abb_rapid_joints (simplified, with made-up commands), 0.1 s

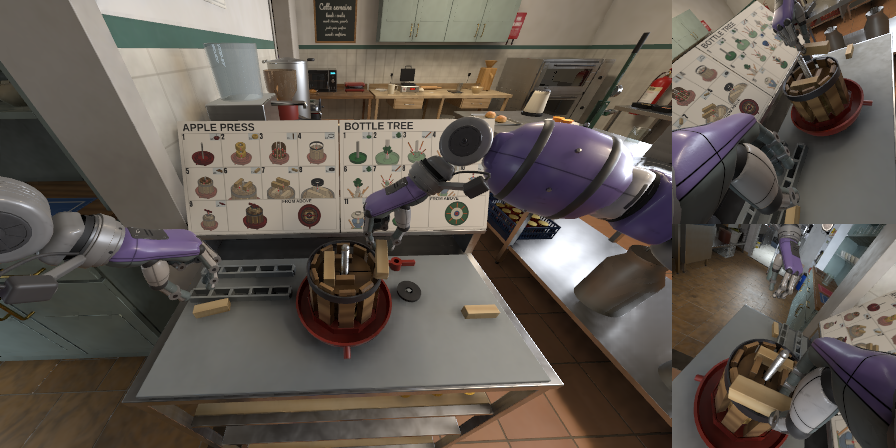R joints 98 63 -74 107 110 -68 -30, 439 -173 211, -7 3 -100, 31 95 0, 9, tips 15 29 124, 15 61 125, 7 45 63, -10 43 56. L joints 119 70 -102 123 95 -50 -2, 417 167 198, 0 0 -100, -57 82 0, 22, tips 15 -28 125, 24 -65 125, 7 -66 125, -10 -40 66. Torso joints 492. Base. Head -12 38. Camera 137 -18 518, 77 -16 -61, -21 -98 0
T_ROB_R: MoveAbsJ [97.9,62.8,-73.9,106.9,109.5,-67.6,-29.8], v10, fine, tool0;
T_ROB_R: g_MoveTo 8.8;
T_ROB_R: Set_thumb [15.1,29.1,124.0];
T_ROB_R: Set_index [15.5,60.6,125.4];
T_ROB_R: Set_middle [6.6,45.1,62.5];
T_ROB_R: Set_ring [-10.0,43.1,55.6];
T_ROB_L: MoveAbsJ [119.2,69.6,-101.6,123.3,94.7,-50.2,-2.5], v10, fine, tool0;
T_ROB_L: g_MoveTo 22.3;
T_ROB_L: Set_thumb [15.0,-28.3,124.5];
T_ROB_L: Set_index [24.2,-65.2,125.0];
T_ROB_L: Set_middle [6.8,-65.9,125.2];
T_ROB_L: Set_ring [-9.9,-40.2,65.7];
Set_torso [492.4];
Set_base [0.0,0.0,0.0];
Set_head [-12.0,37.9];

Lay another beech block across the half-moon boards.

T_ROB_R: MoveAbsJ [98.5,55.7,-73.3,102.5,109.5,-70.0,-33.7], v300, fine, tool0;
T_ROB_R: g_MoveTo 0.0;
T_ROB_R: Set_thumb [16.9,44.7,119.2];
T_ROB_R: Set_index [18.3,45.0,119.6];
T_ROB_R: Set_middle [6.6,45.2,62.4];
T_ROB_R: Set_ring [-9.9,42.3,56.1];
T_ROB_L: MoveAbsJ [119.3,69.6,-101.6,123.5,94.7,-50.2,-2.3], v10, fine, tool0;
T_ROB_L: g_MoveTo 22.4;
T_ROB_L: Set_thumb [15.2,-28.1,123.7];
T_ROB_L: Set_index [24.1,-64.9,125.0];
T_ROB_L: Set_ring [-9.9,-40.4,65.3];
Set_base [-0.1,-0.1,0.0];
Set_head [-11.9,38.0];
